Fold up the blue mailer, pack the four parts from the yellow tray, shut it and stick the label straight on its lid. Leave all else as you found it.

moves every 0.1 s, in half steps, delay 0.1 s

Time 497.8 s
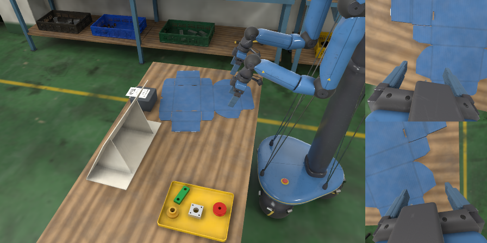C543 R559738607466594505516500599094e658696610 L548737538466594505516500599094e641696504

R500536500e500540500 L500536500e500540500
R500528500e497540499 L500528500e498540501
Re497524499 L500512500e498524501
hold
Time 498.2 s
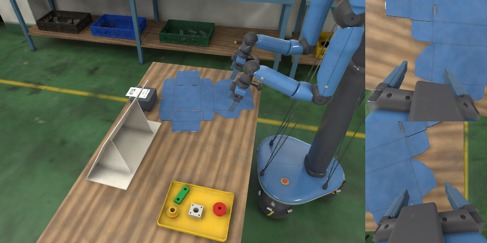C543 R560744607466594505516500599094e657705610 L548744538466594505516500599094e641705504

hold
hold
hold
R466512518499496491477 L471510483499496491477
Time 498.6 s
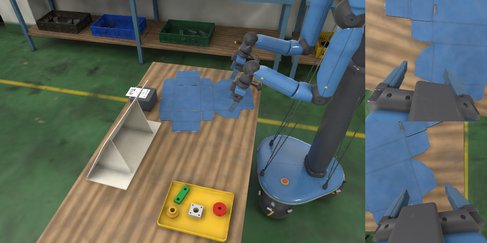C543 R559744607466594505516500599094e657705610 L548744538466594505516500599094e640705504

R430520536499494481460 L444520468498494480460
R413522543499492477460 L430524461499492477460
R413524543497492475460 L430524461497492478460
R417522542497492478460 L433522463497492478460
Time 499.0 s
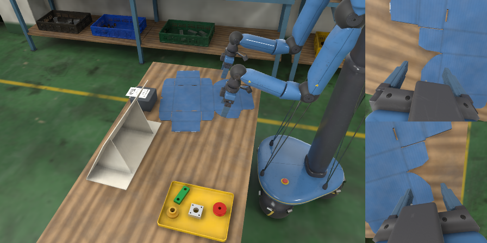C543 R545748614479598503511499599066e640703610 L537748531479598503511499599083e628704508

R422518542498492480460 L438520463497492478460
R430516539499492481460 L445516465496492481460
R434514535498494482460 L448514470498492482460
R450512527498496487464 L460512477498494487467
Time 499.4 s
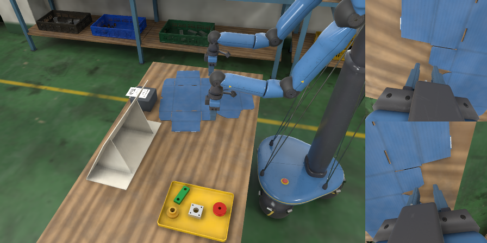C543 R528753623495600501505500600029e613693614 L524753523495600501505500600026e607699510

R476506511 L479504488
R497502502
hold
hold
